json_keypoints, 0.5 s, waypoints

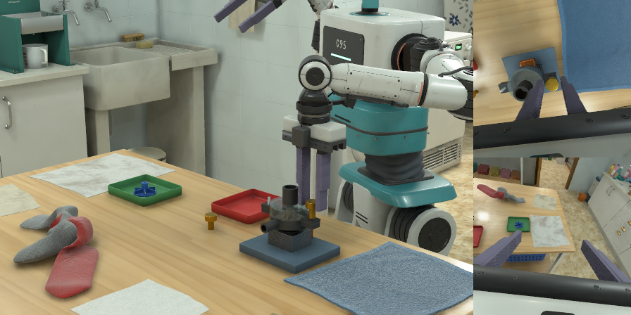R 300 -361 394, 84 7 -54, 14 -98 10, 128. L 437 412 133, -1 0 -100, -31 95 0, 37. Base. Camera 1131 1721 668, -36 -89 -29, -93 38 -1
{"right": {"points": [198.9, -369.2, 459.1, 289.1, -288.5, 386.8, 310.3, -434.2, 402.0]}, "left": {"points": [437.9, 411.8, 252.8, 428.5, 438.5, 132.8, 446.0, 384.8, 132.8]}, "base": [0.0, 0.0, 0.000]}

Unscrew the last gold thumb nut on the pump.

{"right": {"points": [199.0, -369.4, 459.3, 289.1, -288.7, 386.9, 310.3, -434.4, 402.1]}, "left": {"points": [437.6, 412.2, 251.8, 435.1, 432.6, 131.8, 438.7, 391.5, 131.8]}, "base": [-0.1, 0.0, 0.000]}
